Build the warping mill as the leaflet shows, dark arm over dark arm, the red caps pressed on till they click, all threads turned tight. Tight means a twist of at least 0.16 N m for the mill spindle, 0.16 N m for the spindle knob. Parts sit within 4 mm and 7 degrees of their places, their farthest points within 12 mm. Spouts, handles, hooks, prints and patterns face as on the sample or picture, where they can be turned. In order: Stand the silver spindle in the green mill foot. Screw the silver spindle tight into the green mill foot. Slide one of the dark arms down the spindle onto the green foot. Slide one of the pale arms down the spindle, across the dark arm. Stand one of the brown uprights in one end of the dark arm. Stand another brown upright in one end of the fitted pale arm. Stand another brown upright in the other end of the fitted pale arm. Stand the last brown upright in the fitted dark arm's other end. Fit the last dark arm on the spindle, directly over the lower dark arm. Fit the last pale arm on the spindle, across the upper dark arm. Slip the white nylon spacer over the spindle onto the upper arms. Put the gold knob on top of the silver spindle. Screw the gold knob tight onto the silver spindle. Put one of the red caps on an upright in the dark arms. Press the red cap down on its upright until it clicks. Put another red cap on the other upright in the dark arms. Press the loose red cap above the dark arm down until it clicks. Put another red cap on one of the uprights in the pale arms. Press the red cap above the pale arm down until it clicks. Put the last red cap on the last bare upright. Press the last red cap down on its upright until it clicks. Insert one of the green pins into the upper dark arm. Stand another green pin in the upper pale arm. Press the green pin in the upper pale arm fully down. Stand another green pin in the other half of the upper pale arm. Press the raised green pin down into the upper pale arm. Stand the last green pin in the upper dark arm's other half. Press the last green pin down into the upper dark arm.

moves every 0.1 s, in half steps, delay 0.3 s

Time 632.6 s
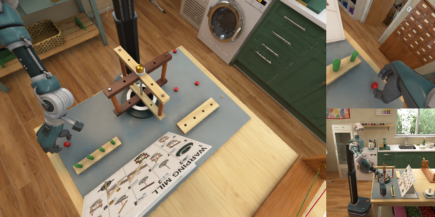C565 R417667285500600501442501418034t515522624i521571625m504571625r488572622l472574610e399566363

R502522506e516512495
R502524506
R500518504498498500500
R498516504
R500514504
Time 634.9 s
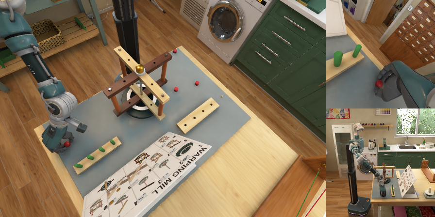C565 R417674286501600500443500418021t515528624i521564625m504563625r488563622l472566610e402570363

Ri500493499m500500499r500494500
Rt500503499i500498499m500498499l500495500
Rt501510498i500498499m500496499
Rt502515496i500497498m500495499
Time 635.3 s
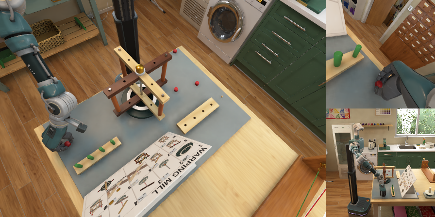C565 R417674286501600500443500418017t515528625i521559626m504560626r488556622l472558609e402570363

Rt501513497i499495499
R500488504i499494498m501495498
R500472504m501494498
R502448504500502500500
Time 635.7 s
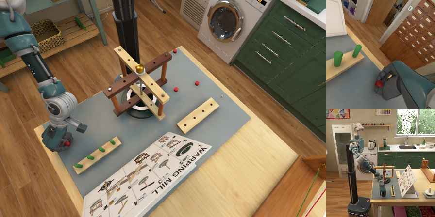C565 R417674286501600500443500418014t516530624i521559626m503560626r488553622l472554609e402570363

R504424506
R510404512500502500500e464448507
R519396517500502500500e466444509
R529396525500502500500t500513496i500493498m500493497e472448509
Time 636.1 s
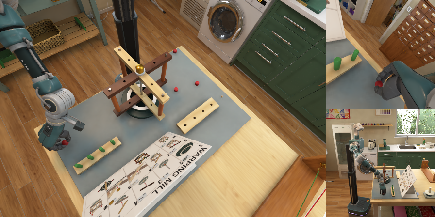C565 R417666286501600500442500418014t516530624i521558626m504560626r488553622l472554609e399566363

R539402531502502500500t501515496e476456511
R550408538502504500500i500492497e484464507
R558416544i499492497e494468504
R566426549500502500500m501492497e502470500
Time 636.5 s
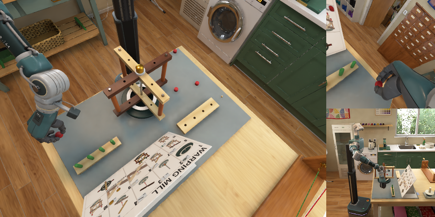C565 R422644289501600499441500419014t516531624i521558626m504560626r488553622l472554609e391554366

R574436553500502500500
R578440557500504500500
R580444559
R580448559502502500500e531476485
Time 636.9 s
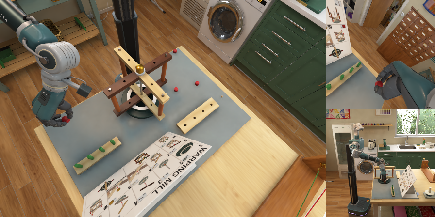C565 R434627298501600499440500420013t516531625i521558625m503560626r488553622l472554609e388546367

R580448559502502500500e539472482
R578450557e543476482
R572454555500502500500e547482482
R560468546500504500500e543486484
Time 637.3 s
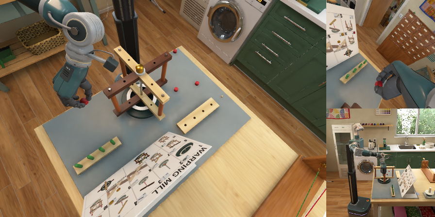C565 R451615310501600500438500422013t516531625i521558625m504560626r488553622l472554609e393541365

R543490532
R527512521t500513496i500494498m501493496
R510528512t500510497i500496498
R504528506
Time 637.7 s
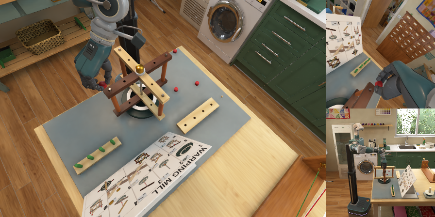C565 R466607321500600499436500423013t516531625i521558625m504560626r488553622l472554609e403536361

Ri499496499m500493497
Rt500511497
R500498504
hold
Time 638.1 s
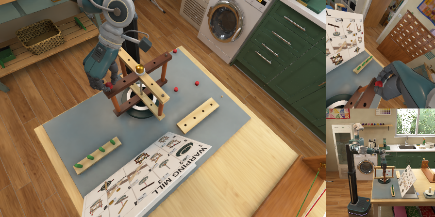C565 R468612322501600500436500423014t516530625i521558625m504560625r488553622l472554609e406538359

hold
hold
R502500502
R502500502
hold
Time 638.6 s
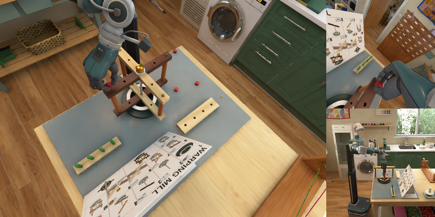C565 R468612322501600500436500423014t516530625i521558626m503560625r488553622l472554609e406539359

hold
R500500500502502500500
R498502498
R500504498
R500504500
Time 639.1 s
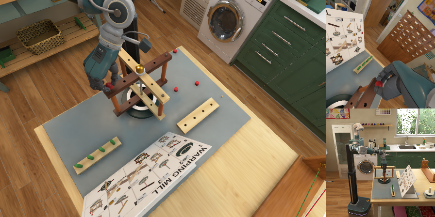C565 R468612322501600500436500423014t516530625i521558626m503560625r488553622l472554609e406539359

R502506504
R502506504
R502508504
R500508504
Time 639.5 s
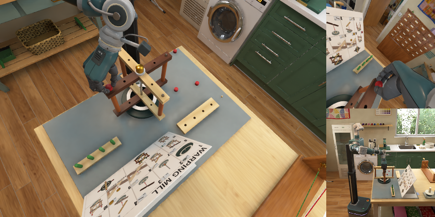C565 R468613321501600501435501424014t516530625i521558626m503560625r488553622l472554609e406539359

hold
R500502504
hold
hold
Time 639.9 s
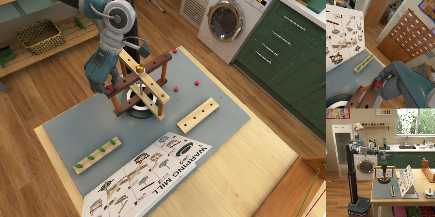C565 R468615321501600501436501424014t516530625i521558626m503560625r488553622l472554609e407540359

hold
Rt499506499i500498499m501497499
Rt500501500i500499500m500499500
Rt500499500i500501500m500501500r500501500l500501500
Rt500499500i500502500m500502500r500502500l500502500
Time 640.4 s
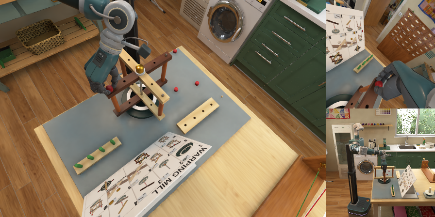C565 R468615322501600501436501424014t516530625i521558626m503560625r488553622l472554609e407540359

R502500502t500498500i500503500m500502500r500503500l500503500
Rt500498500i500503500m500503500r500504500l500504500
Rt500493500i500510500m500508500r500513500l500512500
Ri500510500m500509500r500511499l499512501
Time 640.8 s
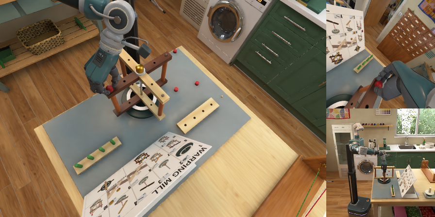C565 R468615322501600501435501424018t515528625i521560626m504562626r488554622l472556609e407540359

Rt500497500r500511500l500513500
Rr500507500
hold
Rl501502500
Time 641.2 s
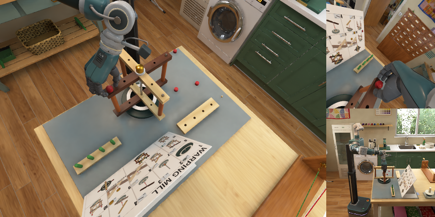C565 R468615321501600501435501424033t515522625i521570626m504570626r488566621l471568610e407541359

Rr500501500
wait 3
R500490504
R500476504
R506472510
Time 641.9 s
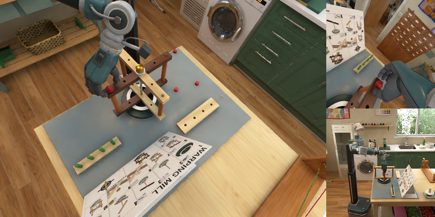C565 R468615321501600501435501424034t515522625i521571626m503572626r488572622l473574609e407541359

R515478519e508484500
R519488527
R519498527
R515510521
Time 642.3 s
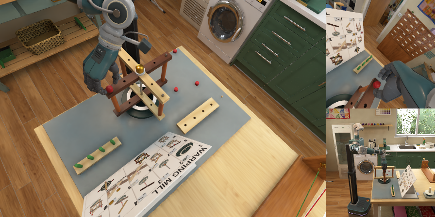C565 R468611322501600501435501424034t515522625i521571626m503572626r488572622l473574609e406539359

R506520512
R502526506
R500530504m501500500
R500530504i500501500m501501500
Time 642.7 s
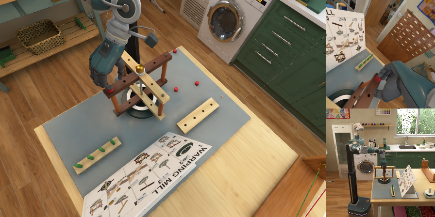C565 R472612327501600501435501424034t515522625i521571626m503571626r488572622l473574609e409538359

hold
R500528506506500500500
hold
Rm500502502
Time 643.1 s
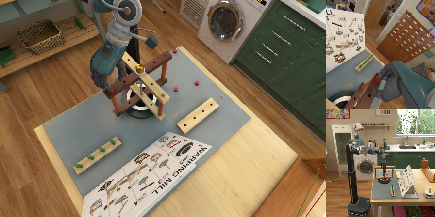C565 R472613326500600498435499424033t515522625i521571625m504571624r488572622l473574609e410539358

R500520506
R500508506i500502501
R500496504m500502502
R496488502m500502502
R490486496
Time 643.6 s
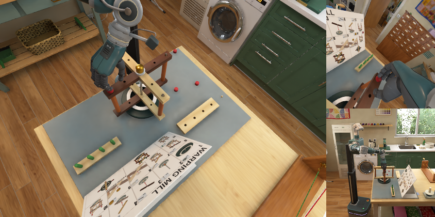C565 R472613326500600498435499424033t515522625i521571625m504571624r488572622l473574609e411539358

R483490487i500499500
R481500483m500499499
R487512486e492500502
R496520494m500499499
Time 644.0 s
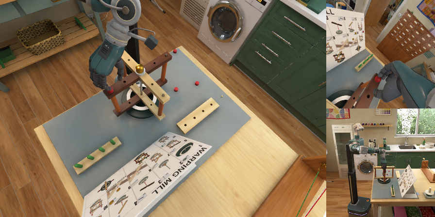C565 R471611325500600501435501424035t515522625i521572625m504573627r488572622l473574609e409539359

R500520500
R500516504
R500508504
hold
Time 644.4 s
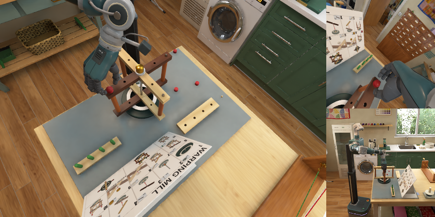C565 R468613322500600501435501424034t515522625i521571625m504572626r488572622l473574609e407539359

hold
hold
Rt500507500i500495500m500495500r500495500l500495500
hold
